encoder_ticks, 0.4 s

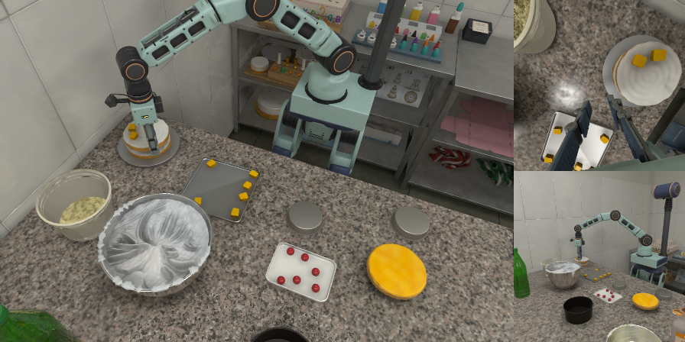R joints 42 46 -1 67 0 67 9, 485 -416 993, -1 0 -100, -78 -63 1, 36. Torso joints 382. Base. Camera 1096 137 1784, -61 -22 -76, -37 93 3
2525,2574,2042,2814,2046,2808,2146,36,382,0,0,2048

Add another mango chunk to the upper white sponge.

2511,2554,2109,2879,1994,2768,2027,36,383,0,0,2048
